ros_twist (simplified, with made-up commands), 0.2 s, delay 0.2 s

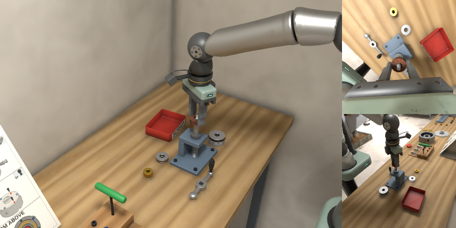R 539 25 160, 0 0 -100, 87 -50 0, 40. Camera 146 790 747, 44 -70 -56, -84 -55 2

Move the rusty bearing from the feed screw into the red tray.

twist: {linear: {x: -0.004, y: -0.001, z: 0.051}, angular: {x: 0.00, y: -0.01, z: 0.63}}
gripper: {position: 0.001}
